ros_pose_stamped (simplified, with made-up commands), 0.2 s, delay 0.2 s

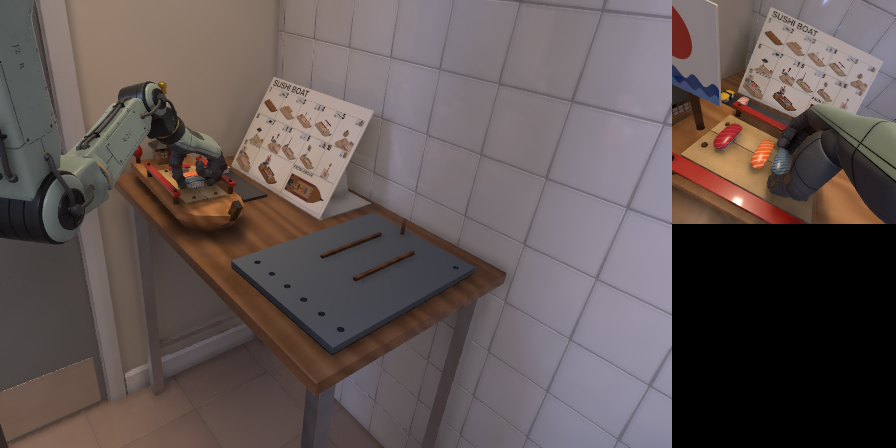R 345 432 919, -3 24 -97, 96 29 4, 46, tips 20 23 148, 31 88 150, 8 88 150, -13 49 74. Base. Camera 230 -644 1372, 38 80 -46, 92 -37 10
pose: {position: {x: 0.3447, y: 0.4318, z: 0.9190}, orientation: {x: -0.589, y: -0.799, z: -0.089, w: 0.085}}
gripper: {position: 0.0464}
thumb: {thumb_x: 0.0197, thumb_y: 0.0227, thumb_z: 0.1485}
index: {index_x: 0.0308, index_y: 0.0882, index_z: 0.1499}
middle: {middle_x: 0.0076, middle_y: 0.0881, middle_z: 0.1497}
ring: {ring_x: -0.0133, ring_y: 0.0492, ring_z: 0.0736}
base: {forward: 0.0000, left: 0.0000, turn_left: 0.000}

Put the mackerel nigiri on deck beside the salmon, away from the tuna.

pose: {position: {x: 0.3444, y: 0.4320, z: 0.9177}, orientation: {x: -0.589, y: -0.798, z: -0.090, w: 0.085}}
gripper: {position: 0.0429}
thumb: {thumb_x: 0.0192, thumb_y: 0.0242, thumb_z: 0.1485}
index: {index_x: 0.0309, index_y: 0.0867, index_z: 0.1499}
middle: {middle_x: 0.0075, middle_y: 0.0866, middle_z: 0.1494}
ring: {ring_x: -0.0132, ring_y: 0.0487, ring_z: 0.0743}
base: {forward: 0.0001, left: 0.0000, turn_left: 0.000}
